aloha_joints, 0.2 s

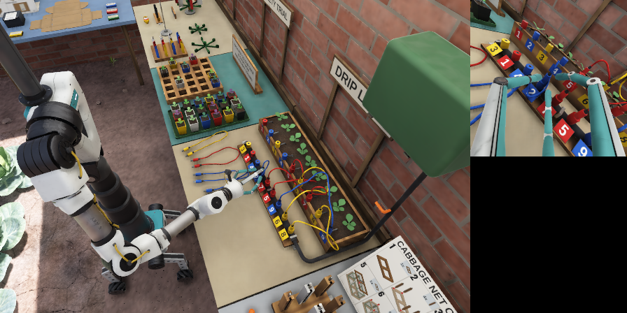R joints 14 31 -47 88 -20 -3 138, 661 -44 87, 78 56 -27, 60 -80 6, 36, tips 0 -23 199, 21 12 199, -23 12 200. Torso joints 427. Base. Camera 436 -760 1156, 10 61 -79, 98 -18 -1
[0.238, 0.535, -0.813, 1.534, -0.348, -0.060, 2.413, 0.21, 0.000, -0.023, 0.199, 0.021, 0.012, 0.199, -0.023, 0.012, 0.200, 0.427, 0.000, 0.000, 0.000]

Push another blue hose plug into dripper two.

[0.393, 0.739, -1.058, 1.773, -0.162, -0.370, 2.533, 0.20, 0.000, -0.024, 0.199, 0.021, 0.012, 0.199, -0.021, 0.011, 0.200, 0.427, 0.000, 0.000, 0.000]
